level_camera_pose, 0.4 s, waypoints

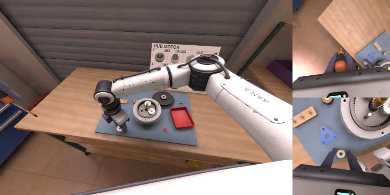R -131 484 217, 0 100 0, 75 0 -66, 48. L -445 238 201, 0 100 0, 67 0 74, 29. Base. Head -8 49. Camera 510, 0 75 66, 100 0 0
R467621304500600500575500434048 L389560300500600500567500574029 B500500500 E500500

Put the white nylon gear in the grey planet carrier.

R467621304500600500575500434000 L389560300500600500567500574000
